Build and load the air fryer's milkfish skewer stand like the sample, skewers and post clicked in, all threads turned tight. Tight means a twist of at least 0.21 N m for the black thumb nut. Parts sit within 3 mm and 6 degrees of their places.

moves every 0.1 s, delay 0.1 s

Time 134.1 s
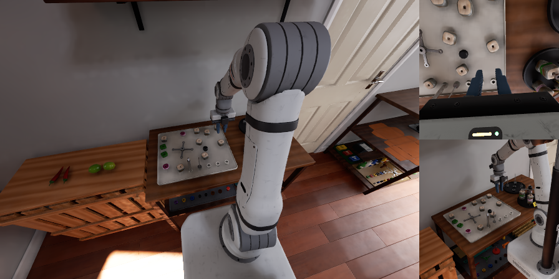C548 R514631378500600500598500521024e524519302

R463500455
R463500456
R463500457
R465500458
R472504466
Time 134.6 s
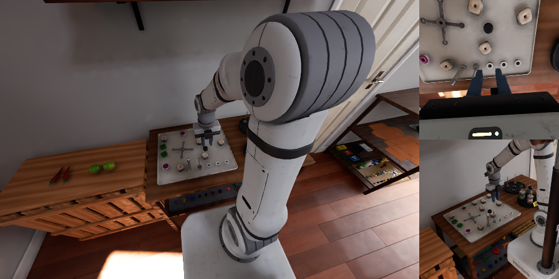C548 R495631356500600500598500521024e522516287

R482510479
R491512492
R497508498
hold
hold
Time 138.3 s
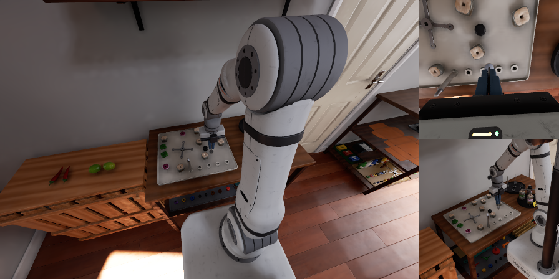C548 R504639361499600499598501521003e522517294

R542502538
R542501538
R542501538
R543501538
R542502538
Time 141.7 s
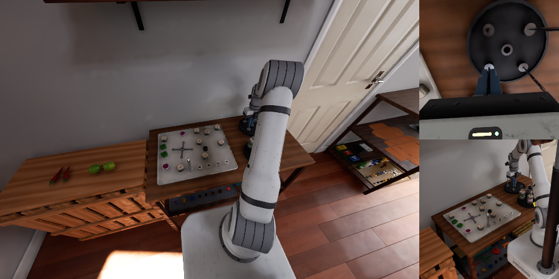C548 R565652415500600500598500521003e546543339

R500509500
R500511500
R500513500
R500501501
hold
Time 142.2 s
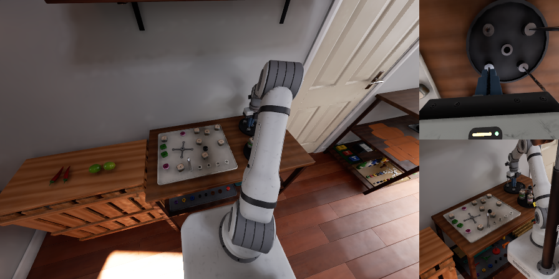C548 R565652416500600500598500521003e546544340

hold
hold
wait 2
R500499500
R500498500
hold
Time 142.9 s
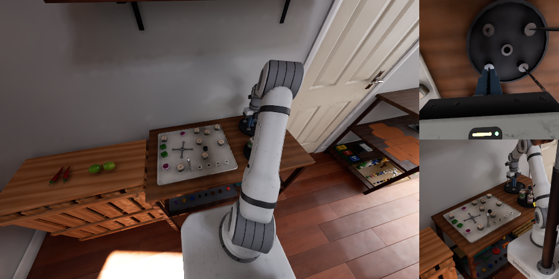C548 R565652415500600500598500521003e546543339

R500497500
hold
hold
R500499500
hold
hold
hold
R500500500
hold
hold
hold
R500500500500500500529
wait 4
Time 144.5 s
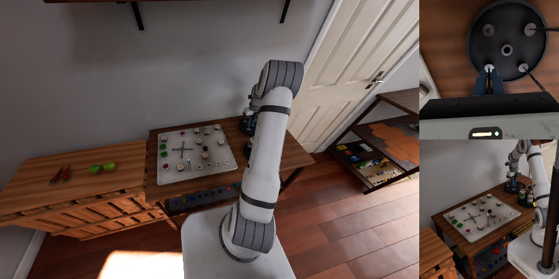C548 R565652415500600500598500521015e546543339

hold
R500497499
R500486499
R500472499
R498458499
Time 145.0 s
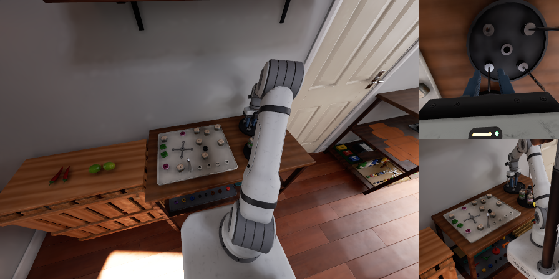C548 R565649415500600500598500521032e545541336

R493454494
R480463483
R466477472
R457490466
R456495465
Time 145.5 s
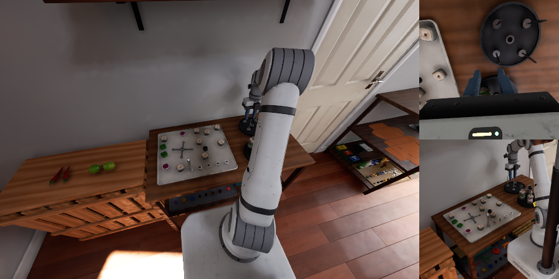C548 R557633409500600500598500521032e540533327

R456498464
R456498463
R456498463
R456498464
R456498464
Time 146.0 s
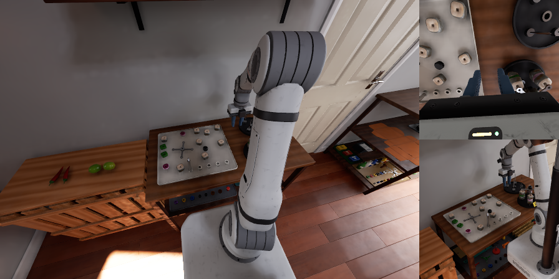C548 R535631391500600501598500521032e531523312

R455498464
R456497464
R456497464
R456498464
R455498464
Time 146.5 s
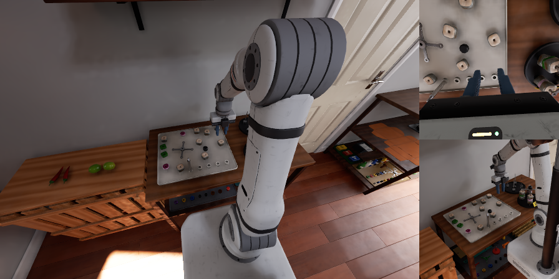C548 R511630372500600501598500521032e524517295

R456498464
R456498464
R456498464
R455498465
R457498466
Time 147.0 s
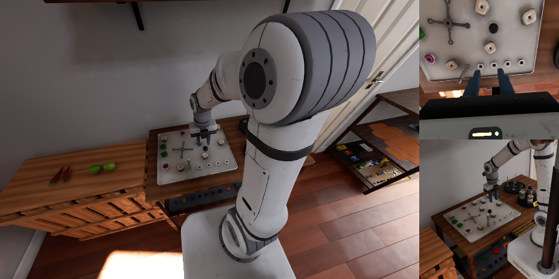C548 R488629354500600501598500521032e521515285

R462500470
R474506479
R486511489
R495510497
R498504500
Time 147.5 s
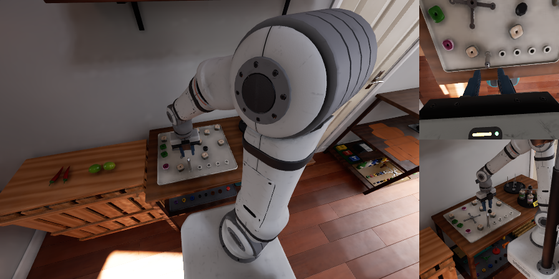C548 R475632343500600500598500521032e519516284

hold
hold
R500502500
R500510501
R500520501
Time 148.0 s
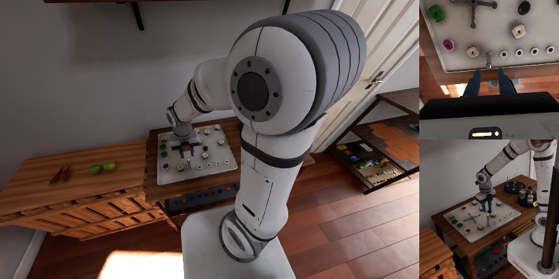C548 R474633343500600500598500521032e518516285

R500529501
R500533501
R500532500
R500530500
R500523500
